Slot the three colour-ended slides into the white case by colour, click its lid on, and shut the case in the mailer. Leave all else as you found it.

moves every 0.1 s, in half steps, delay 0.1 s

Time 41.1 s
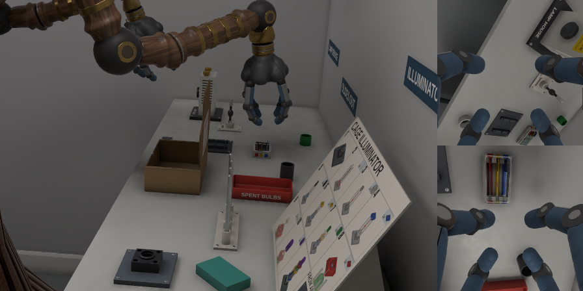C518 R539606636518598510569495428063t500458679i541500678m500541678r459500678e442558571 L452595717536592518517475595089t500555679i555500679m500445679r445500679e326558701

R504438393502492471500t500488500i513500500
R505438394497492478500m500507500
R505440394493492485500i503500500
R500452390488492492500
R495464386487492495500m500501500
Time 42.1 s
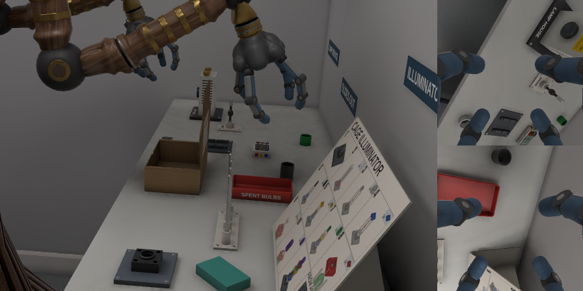C518 R538584576541591506576469443099t500441679i560500679m500560679r441500679e416565560 L452595717536592518517475595089t500555679i555500679m500445679r445500679e326558700

R480502381485494501500
R480502381485494501500
R478502380483494500500
R478500380482492502500
R480502381484492503500
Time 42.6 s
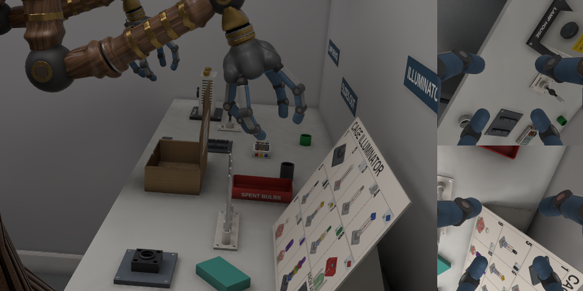C518 R533585543540591496580462453099t500441679i560500679m500560679r441500679e411565558 L452595717536592518517475595089t500555679i555500679m500445679r445500679e326558700

R480502381484494503500
R480502381484494503500
R478500380485494505500
R478500380485494505500
R478502380485494505500
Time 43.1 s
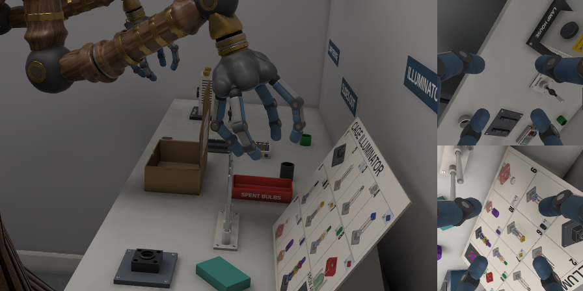C518 R527586510538592486585460465099t500441679i560500679m500560679r441500679e413565555 L452595717536592518517475595089t500555679i555500679m500445679r445500679e326558700

R480502383485494505500
R480500383485494505500
R480500383487494506500
R479506391490494509500
R478514405493492513500e533490461
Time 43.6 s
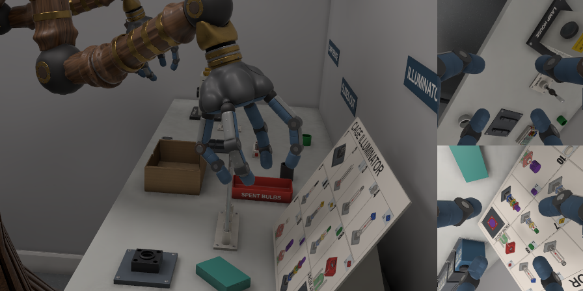C518 R522587476534591477589461476099t500441679i560500679m500560679r441500679e421564549 L452595717536592518517475595089t500555679i555500679m500445679r445500679e326558700

R477534443502492518500
R474556483510492520500
R475578523515490524500
R473590546519490526500
R475594555519490526500
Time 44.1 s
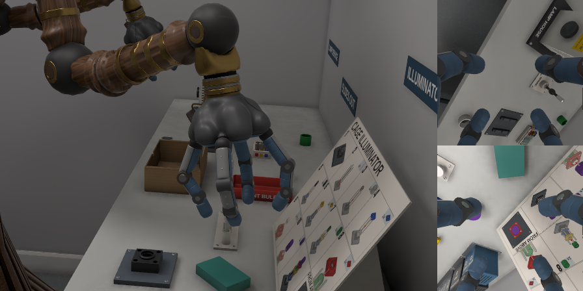C518 R515600465519597485596478483100t500441679i560500679m500560679r441500679e427562542 L452595717536592518517475595089t500555679i555500679m500445679r445500679e326558700

R475588553517492525500
R480568540514494520500
R487542525509496512500
R492518512505498504500
R494504504
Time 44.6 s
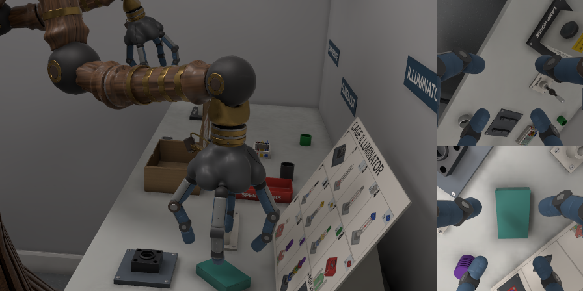C518 R510621477500600499599500488100t500441679i560500679m500560679r441500679e428561542 L452595717536592518517475595089t500555679i555500679m500445679r445500679e326558700

hold
hold
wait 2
R497498503
hold
hold
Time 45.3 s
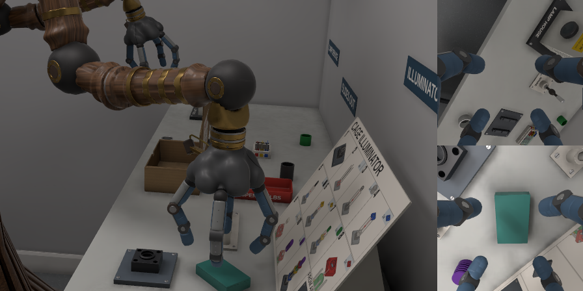C518 R509622478500600500599500488100t500441679i560500679m500560679r441500679e428562542 L452595717536592518517475595089t500555679i555500679m500445679r445500679e326558700

hold
R500506500
R503518499500498500500
R506536496
R508546496t500503500i497500500m500497500r503500500
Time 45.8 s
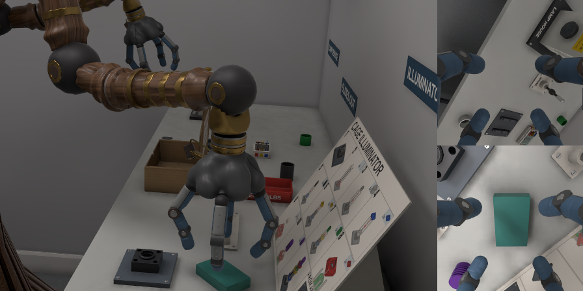C518 R510625478500600500599500489100t500441679i560500679m500560679r441500679e428561542 L452595717536592518517475595089t500555679i555500679m500445679r445500679e326558700

R505548498498500499500m500496499r504500499
R503542499t500506499i492500498m500491498r509500498
R500530500t500501500i498500500m500499500r502500500
R498516499m500501501r499500501
hold
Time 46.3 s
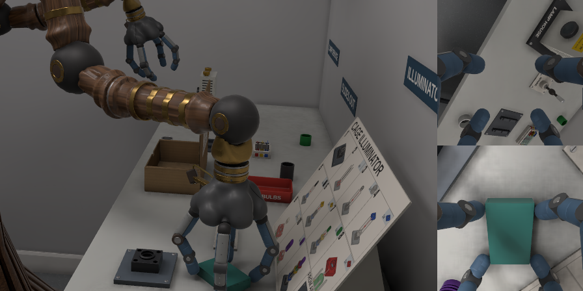C518 R511637477500600500599500489090t500445679i554500678m500554678r446500678e430561542 L452595717536592518517475595089t500555679i555500679m500445679r445500679e326558700

R497500501
R497498501
hold
Rt500503500i497500500m500497500r503500500
Rt500505500i495500500m500495500r506500500
Rt500505500i495500500m500495500
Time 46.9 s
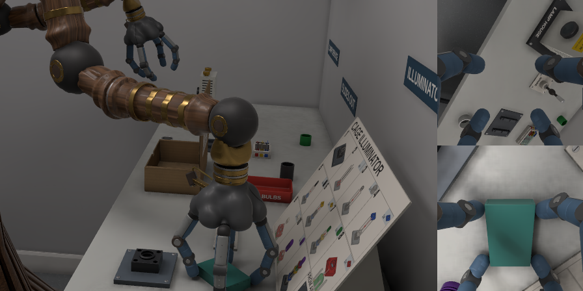C518 R511637477500600500599500489089t500446679i554500679m500554679r446500679e430561542 L452595717536592518517475595089t500555679i555500679m500445679r445500679e326558700

Rt500505500i495500500m500495500r506500500
Rt500501500i499500500m500499500r501500500
Rt500507498i489500497m500488497r512500497
Rt500515495i477500492m500477492r523500492
Rt500521492i470500488m500470488r530501487
Ri473498490m498473490r527503489
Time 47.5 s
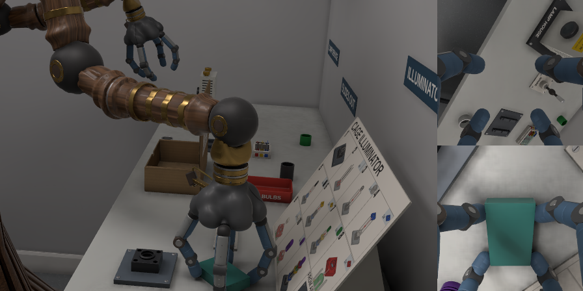C518 R511637477500600500599500489078t500451678i548501678m502548678r453498679e430561542 L452595717536592518517475595089t500555679i555500679m500445679r445500679e326558700

Ri475494491m495475491r524506491
Ri477487491m490480493r520511493
Ri477485491m489481493r519514493
Ri477484491m488481493
R497496501i477482491r520516492
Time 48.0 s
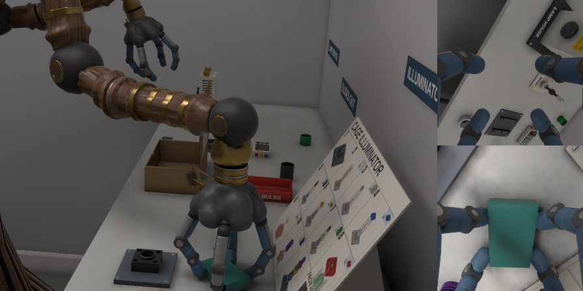C518 R511637477500600500599500489067t500455677i544508677m506542676r459493676e430561542 L452595717536592518517475595089t500555679i555500679m500445679r445500679e326558700

R497486501i477481491m487480493
R500474500500498500500i477480490m486480492r520517491
R506454494499496497500i477479490m485480492r520518491
R517436483494490494500t500515495i477478490r520519491
R533426465488482487500m484480492r520520491
